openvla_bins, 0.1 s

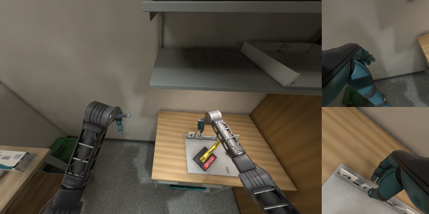R 310 186 845, -2 90 44, 5 -44 90, 19, tips 15 30 125, 21 63 125, 4 63 125, -13 64 121. L -213 83 570, 0 69 72, 28 69 -67, 96, tips 15 12 123, 21 -106 124, 4 -106 125, -13 -107 122. Base. Camera 859, 0 -69 -72

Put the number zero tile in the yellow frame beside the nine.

128 133 133 128 128 128 48 128 128 128 128 128 128 128 128 128 128 128 128 128 128 128 128 128 128 255 128 128 128 128 128 128 128 128 128 128 128 128 128 128 128
